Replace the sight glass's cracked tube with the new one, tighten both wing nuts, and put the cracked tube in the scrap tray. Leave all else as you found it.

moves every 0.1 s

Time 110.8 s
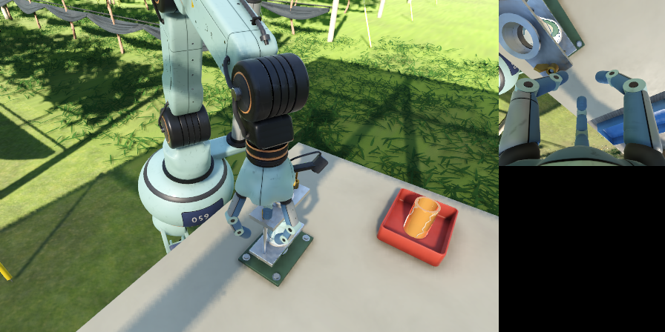C537 R505598335500600500478500402048t500468647i528516646m472516646e466513411

R488500504501506500500
R484500506501516500500
R482500508500519501500
R482500510500518501500
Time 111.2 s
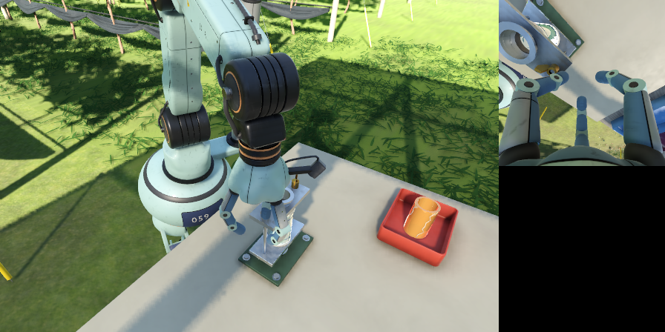C537 R502598336501600499457500410048t500469647i528516646m472516646e465513413

R485500509501511501500
R488500507
hold
Rt500500499
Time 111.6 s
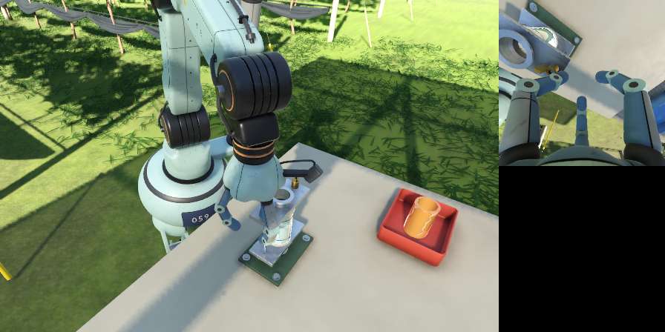C537 R500598337501600499445500416048t500468647i528516646m472516646e464512414

R490500507501497501500
R489500508501502501500
R488499509501508501500
R487499510501511501500
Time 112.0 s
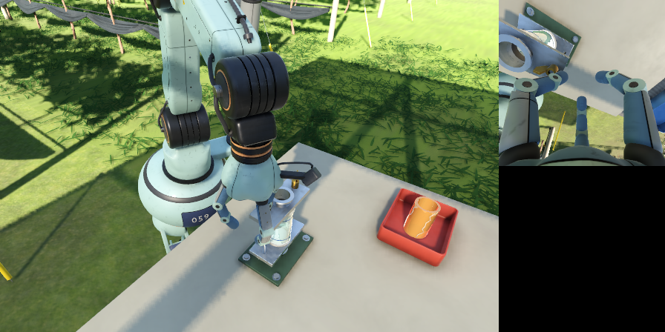C537 R499598337501600499435500424049t500467646i528516646m472516646e464512414

R488500511501510501500t500501500
R490500510501504501500
R491499509t500502500
R492500509501497501500
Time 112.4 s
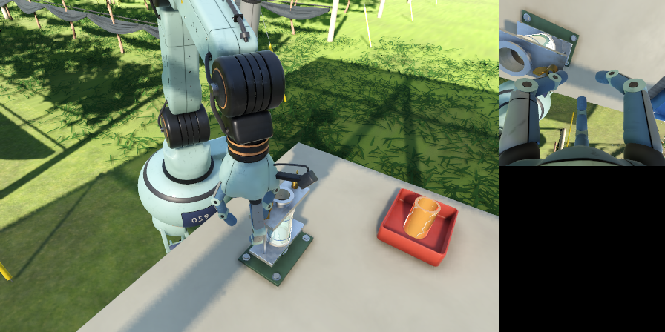C537 R498598338501600499428500431049t500467647i528516646m472516646e463512416

R492500509
hold
Rt500502500
R493500507t500496500i505503500m494503500
R496500504t500481500i516509500m484509500
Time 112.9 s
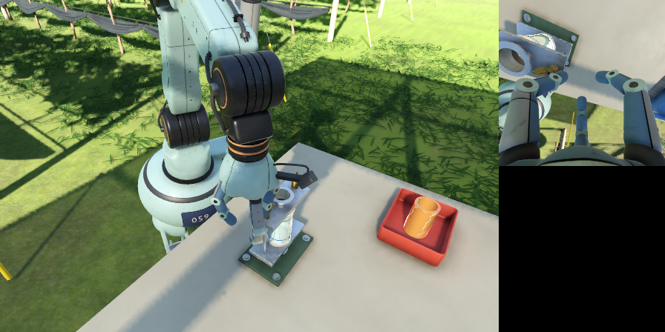C537 R498598338501600499428500431050t500467647i528517646m471516646e463512416

R499500501t500469499i522512500m478513500
R502500499t500467498i518510500
R505498498t500472497
R504488497t500491499
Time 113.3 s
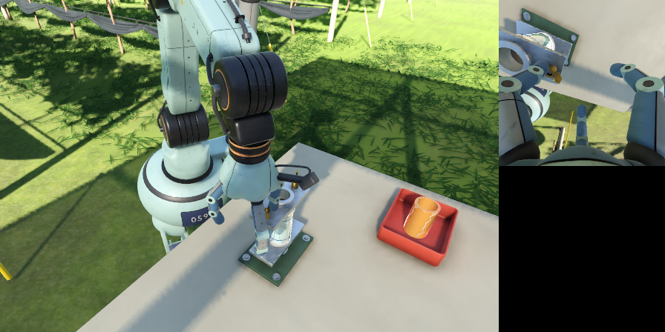C537 R499598337500600500429500429103t500434645i549528647m451528647e464512413

R501477500t500506501
R501470509t500510502
R502469520t500508501
R502474531
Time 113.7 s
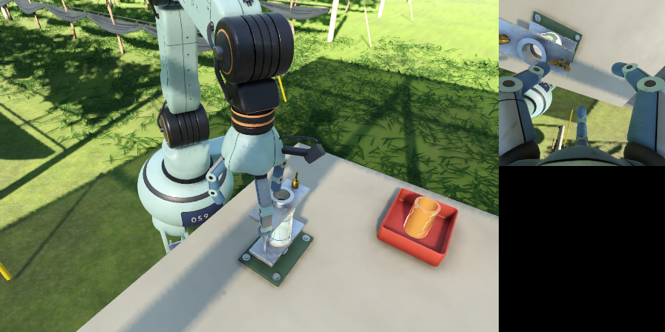C537 R500586341500600499430500429101t500440646i550529647m450529646e462511418

R502480540
R503481544
R503482542
R502485536
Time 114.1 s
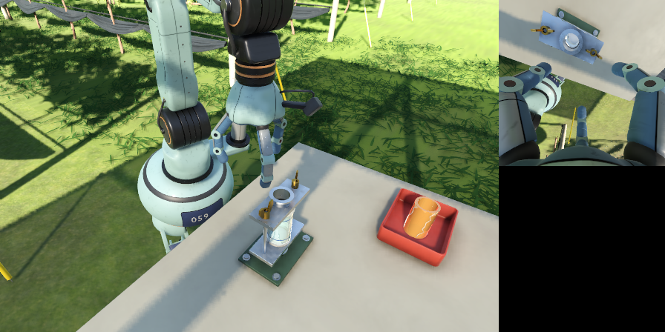C537 R501578359500600499430499429100t500441646i550529647m450529646e453509432

R501490526
R501494514
R501498504
hold
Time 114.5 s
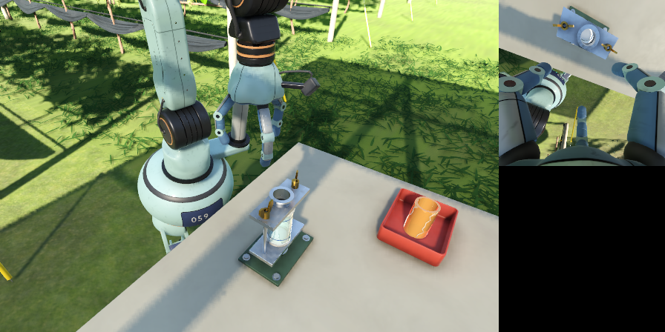C537 R501575366500600499430499429100t500441646i550529647m450529646e449509436

hold
hold
hold
hold
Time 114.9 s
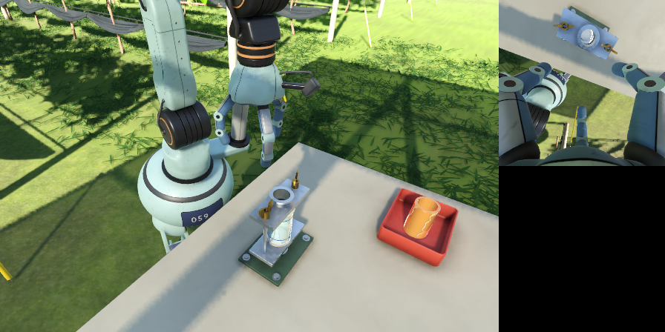C537 R501575366500600500430500429100t500441646i550529647m450529646e449509435

hold
hold
hold
hold
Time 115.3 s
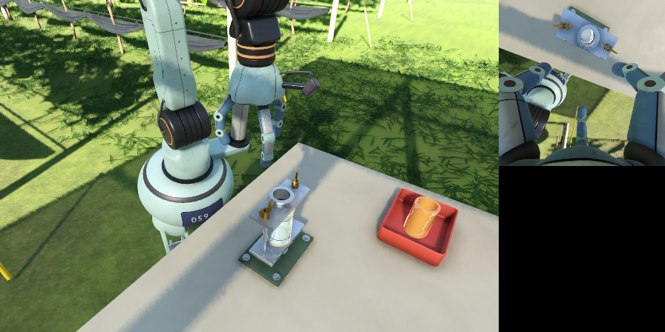C537 R501575366500600500430500429100t500441646i550529647m450529646e449509435

done
